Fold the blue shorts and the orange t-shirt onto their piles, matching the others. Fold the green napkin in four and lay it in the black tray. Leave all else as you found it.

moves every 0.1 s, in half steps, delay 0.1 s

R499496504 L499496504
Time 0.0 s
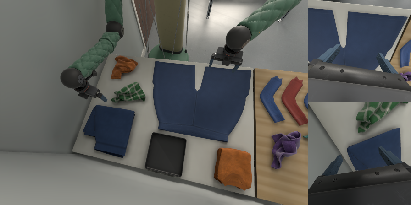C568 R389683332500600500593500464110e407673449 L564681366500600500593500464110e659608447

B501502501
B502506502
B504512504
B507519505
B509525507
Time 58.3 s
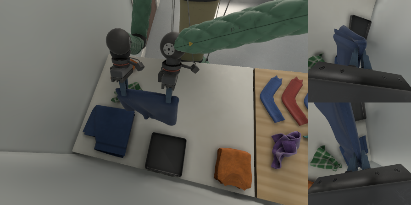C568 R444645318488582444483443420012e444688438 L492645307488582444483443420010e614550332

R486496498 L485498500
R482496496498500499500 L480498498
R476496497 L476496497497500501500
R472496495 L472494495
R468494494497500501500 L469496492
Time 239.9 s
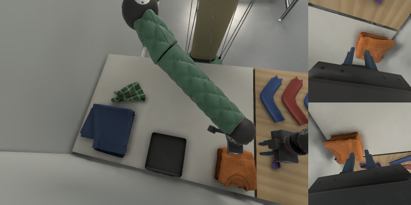C568 R558681266519597488517508598030e473582367 L589681261478597496482491402031e691587345

hold
hold
Re520534496
Re511564504
Re508586509 L499496504
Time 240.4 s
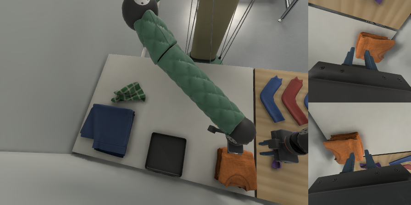C568 R558681266519597489517508598030e473583367 L589681261478597496482491402031e691587345

Re511596512
Re517596514
Re522596516
Re529592515
Re535592515
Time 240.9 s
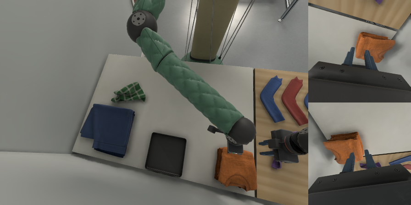C568 R558681267519597489517508598030e470603372 L589681261478597495482491402031e691587345

Re539586515
Re543582516
Re550576516
Re556574516
Re558568514
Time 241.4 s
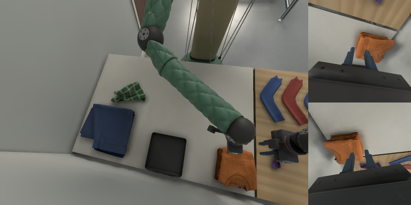C568 R558681267519597489517508598030e475625378 L589681261478597495482491402031e691587345

Re563564514
Re569562514
Re571556514
Re575552514
R501496503e578544512
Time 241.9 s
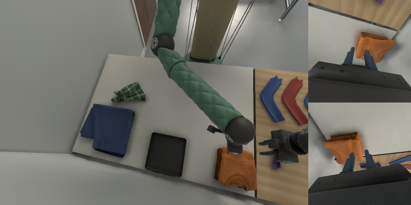C568 R558681267519597489517508598030e487643384 L589681261478597496482491402031e691587345

Re580538511
Re583532510
Re584526508
Re586522506
Re589516505
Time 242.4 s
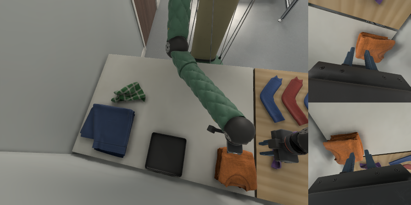C568 R558681267520597489517508598030e504656390 L589681261478597496482491402031e691587345

Re589508505
Re570498499
hold
hold
hold
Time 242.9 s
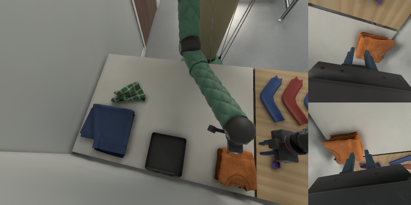C568 R558681267519597489517508598030e521661393 L589681261478597496482491402031e691587345

R497496501
hold
R496496505
R490496512
R482498517499498502500
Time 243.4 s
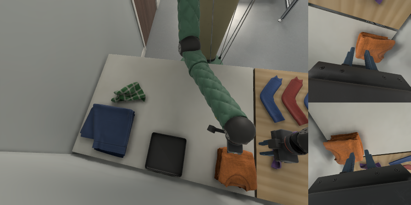C568 R558681267519597488517508598030e521661393 L589681261478597496482491402031e691587345

R476500524499496502503
R469502530499494502500
R464502535499494502500
R458504539501494503500
R452506546501492503505
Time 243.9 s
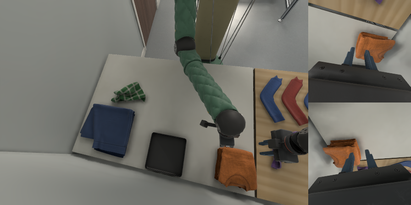C568 R550683274518598489513509599033e516666398 L588681261478597495482491402031e691587345

R444506551501490503500
R438508556501490503500e462522528
R434508555501490503500e461520530
R434512555501488503500
R432510554503488505500
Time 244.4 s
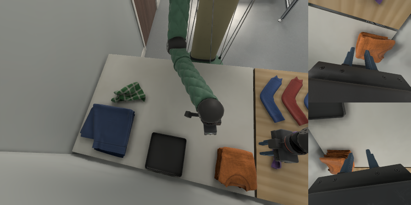C568 R537685286516598491505509600038e505675408 L588681261478597495482491402031e691587345

R431510553503488505503
R429510553501490504500
R429512551501490503500
R429512551501488503500e454510532
R430512549501488503500
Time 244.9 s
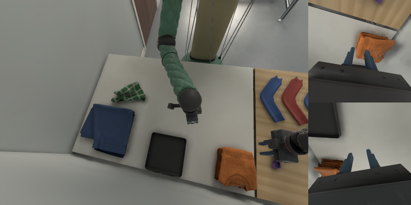C568 R519688300513599493494507600041e490680420 L588681261478597496482491402031e691587345

R427512550501490504500
R428512548501490504500
R427512546501490504500e414486532
R426512548501488503500e385470531
R424512547501490503500e376458532
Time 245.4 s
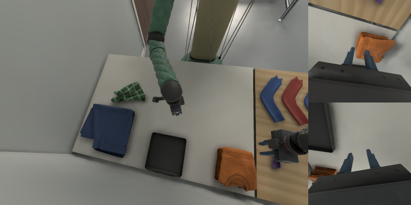C568 R498693314510599495483506598041e473682432 L589681261478597496482491402031e691587345

R426512548501490503500e383452532
R428512548501490503500e390448534
R427514550501488503500e413458537
R427516550501488504500
R429516551501490504500
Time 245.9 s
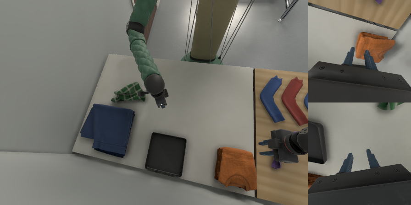C568 R479697326507600497473505596041e443671445 L588681261478597495482491402031e691587345

R434514550501490503500
R434516550501488503500
R436516551501488504500
R435518553503490505500
R442516551501490503500e473488540
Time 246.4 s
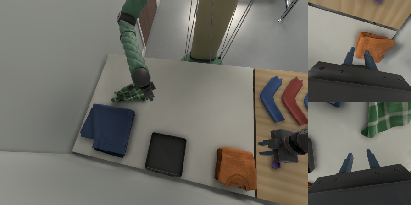C568 R462702340504600499463503593041e429666461 L588681261478597495482491402031e691587345

R444518549501490503500
R453516544501492503500
R458512541501494504500
R468510536501494503500
R472508529499494502500
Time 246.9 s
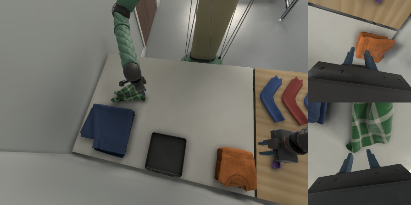C568 R448707351501600500456500590041e421662474 L588681261478597495482491402031e691588345

R478508522499496502500
R484504518
R493500510500498500500
R498498506
hold
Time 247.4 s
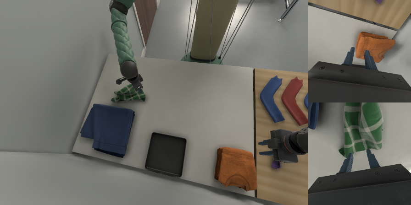C568 R444709356501600500453500588041e417659480 L588681261478597495482491402031e691588345

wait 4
R502496501
hold
hold
hold
R504502501
R504508501
R501514503
R501518503
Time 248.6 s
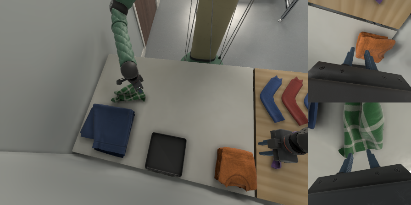C568 R444710355501600500453500588041e418659480 L588681261478597495482491402031e691588345

R501524503
R503524503
R503524503e519518487
R501524503
R501526503
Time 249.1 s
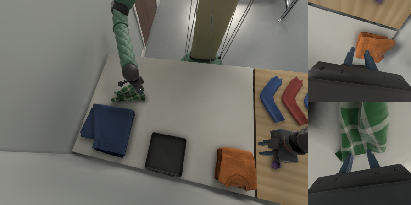C568 R444716356501600500453500588041e419661481 L588681261478597495482491402031e691588345

R502522501499500502500
R502516501
R501510503
R501504503500500500497
R501502503500500500490
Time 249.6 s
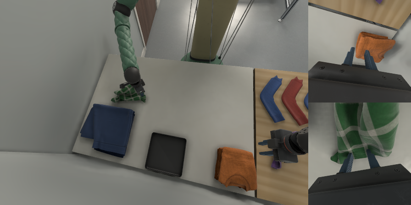C568 R444722356500600500453500588041e421663481 L588681261478597495482491402031e691588345

R501502503500500500490
hold
R501502503502500501504
R501502503502500501497
hold
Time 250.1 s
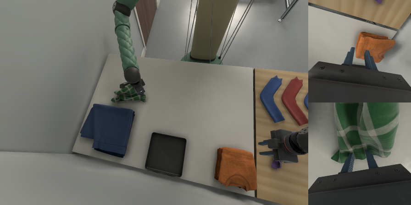C568 R444722356500600500453500588035e421663481 L588681261478597495482491402031e691588345

hold
R501502504
R501502504500500500495
hold
hold
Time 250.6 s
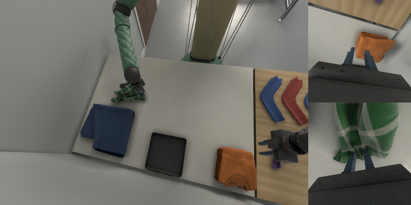C568 R444722355500600499453501588024e421663481 L588681261478597495482491402031e691588345

R501502504502500501495
hold
hold
R501502503500500500494
hold
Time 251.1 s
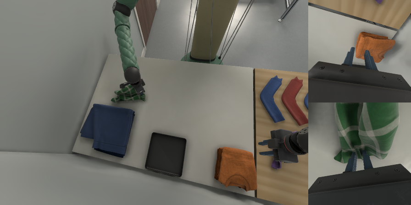C568 R444722356500600500453500588014e421663481 L588681261478597495482491402031e691588345

hold
R501502504503500499496
hold
hold
hold
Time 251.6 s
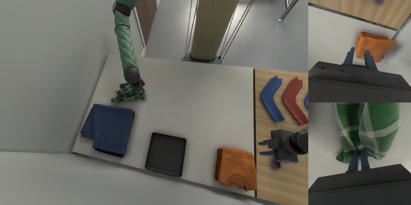C568 R444722356500600500453500588009e421663481 L588681261478597495482491402031e691588345

R501502503500500500497
hold
hold
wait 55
R510500503500502500500 L503496505
R516500503 L503496509499500502500
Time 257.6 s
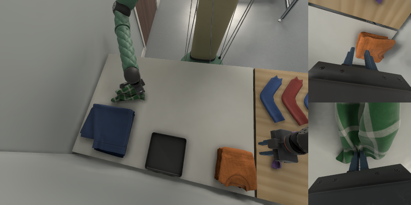C568 R444722356500600500453500588005e421663481 L588681261478597495482491402031e691588345

R525498502500502500500 L503496516
R532494500498504499500 L504494520499502502500
R538490499497506497495 L503494522499502504500
R542488499497506497500 L505492525e502500501
R551486497496506499500 L505492531501500504500
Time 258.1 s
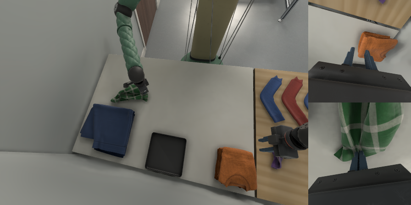C568 R451721355501600498456502590002e423665480 L589681265476597495482490402031e694588346

R556484497496508499500 L506490533500500506500
R564482495497508497500e534530477 L506494540500502506500
R569480493497508497500e540532475 L506492542498502506500
R574478492495510496500 L507492544500502506500
R572476491495510496500 L507492544500502506500
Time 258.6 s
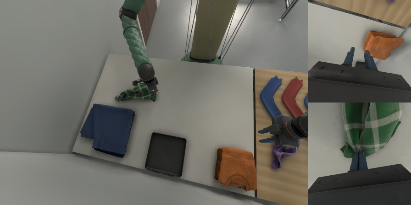C568 R467717353503600495463506593002e429670478 L590679275471596495481489402031e702586350

R575478490495510496500 L504492545500502506500
R575476488495510496500 L503490545500502506500
R575474490495510496500e546530468 L504492545500500506500e517502512
R573474490495510496500e548530469 L504494545500500506500e517500512
R573472490495510496500e546526466 L504494545498502506500
